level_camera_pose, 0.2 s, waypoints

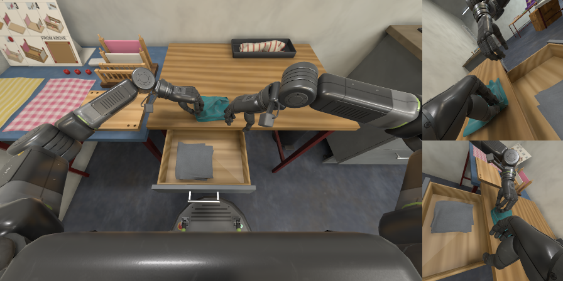R 92 404 285, 1 100 -5, -82 3 57, 44, tips 15 18 125, 21 76 126, 4 76 125, -12 77 122, -27 79 109. L -55 454 385, 35 94 2, -94 35 -3, 0, tips 14 -34 125, 22 -48 125, 4 -50 126, -13 -47 121, -28 -48 109. Base. Head 0 54. Camera 1287, 0 87 49, 100 0 0
R523601321501600495418503557044t500500500i500500500m500500500r500500500l500500500 L486614346535594502406535497000t500500500i500500500m500500500r500500500l500500500 B500500500 E500500

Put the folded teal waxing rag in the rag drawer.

R523601324501600496420503560045i500501500m500501500 L486614346535594502407535497000t502480493i498507497m500505497l500499500
